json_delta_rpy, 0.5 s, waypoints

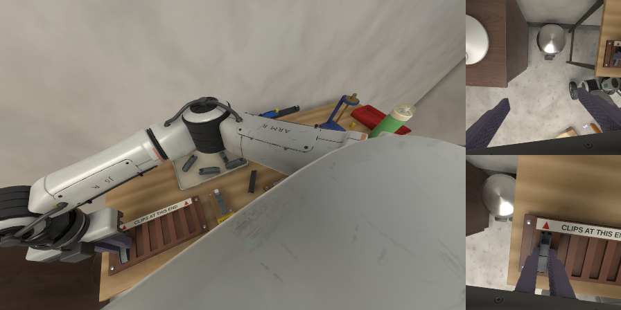R 355 164 836, -1 0 -100, -20 -98 0, 17. L 322 493 1125, 0 0 -100, 0 -100 0, 128. Base. Head -35 52. Camera 131 -43 1312, 50 -35 -79, -57 -82 0

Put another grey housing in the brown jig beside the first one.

{"right": {"position": {"x": 0.1, "y": -0.1, "z": 5.4}, "grip": 0.25}, "left": {"position": {"x": 0.2, "y": 0.1, "z": -0.1}}, "base": {"forward": -0.1, "left": 0.0, "turn_left": 0.0}}
